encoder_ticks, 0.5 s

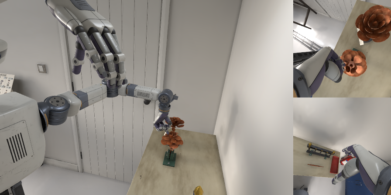R joints 149 -5 -97 48 -67 98 -128, 482 77 1527, 0 0 -100, 100 0 0, 96, tips 15 -12 123, 21 106 124, 4 106 125, -13 107 122, -28 104 102. L joints 64 93 -66 81 91 -91 158, 407 659 1044, 56 -10 -82, 81 -14 57, 0, tips 21 -44 80, 17 -49 125, 6 -44 74, -10 -40 66, -22 -39 60. Torso joints 765. Base. Camera 736 -167 1620, -46 80 -38, 86 51 4
3745,1995,939,2589,1281,3166,596,96,15,-12,123,21,106,124,4,106,125,-13,107,122,-28,104,102,2772,3110,1300,2974,3084,1018,3847,0,21,-44,80,17,-49,125,6,-44,74,-10,-40,66,-22,-39,60,765,0,0,2048

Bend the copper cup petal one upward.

3744,1993,939,2586,1280,3166,594,96,15,-12,123,21,106,124,4,106,125,-13,107,122,-28,104,102,2764,3158,1299,3065,3097,1004,3887,0,21,-44,81,16,-48,125,6,-43,75,-10,-40,66,-22,-39,60,765,0,0,2048
